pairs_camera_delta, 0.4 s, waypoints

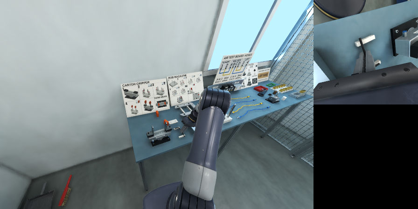R 198 208 814, -47 79 40, -81 -21 -55, 4. Base. Camera 1550, 0 -78 -62

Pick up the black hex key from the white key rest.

position x=-6 y=-26 z=-22 rotation rx=+10.3 ry=+0.8 rz=-7.1 grip=-4 | base forward=+0 left=+0 turn_left=+0.0
